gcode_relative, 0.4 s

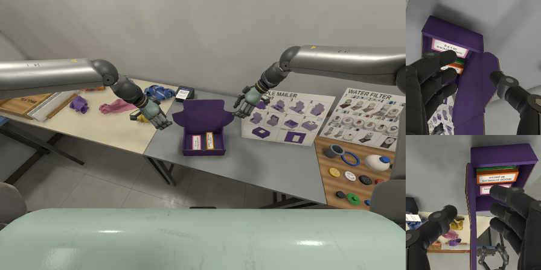R 621 -172 1049, 1 48 -88, -100 -2 -2, 40, tips 0 -29 145, 23 28 147, 0 28 147, -23 28 146. L 563 192 1035, 14 -37 -92, 94 34 1, 40, tips 0 29 145, 23 -28 147, 0 -28 146, -23 -28 146. Base. Head 0 56. Camera 125 3 1553, 56 0 -83, 0 -100 0

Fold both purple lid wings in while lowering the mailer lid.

T1 G91 G1 X1.3 Y-1.2 Z-1.0 A0.0 B0.0 C0.0 S39.4
T2 G91 G1 X51.1 Y-13.2 Z13.1 A-4.9 B-2.2 C-16.1 S39.5
